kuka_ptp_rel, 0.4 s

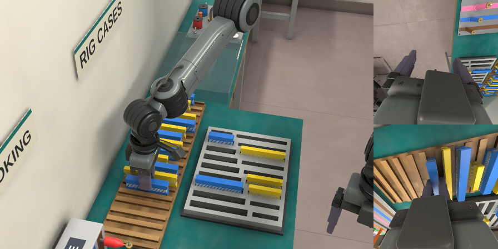R joints -3 -5 11 76 13 -72 51, 378 -297 40, 0 0 -100, -96 -27 0, 18. L joints 3 0 -5 99 -1 -102 6, 449 209 228, 0 0 -100, 0 -100 0, 94. Torso joints 684. Base. Camera 1081 187 953, -67 -36 -65, -48 88 1

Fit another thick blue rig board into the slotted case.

R: PTP_REL {A1 -0.36, A2 0.06, A3 -0.29, A4 1.19, A5 0.27, A6 -0.86, A7 -0.05}
R: GRIP(0.1)
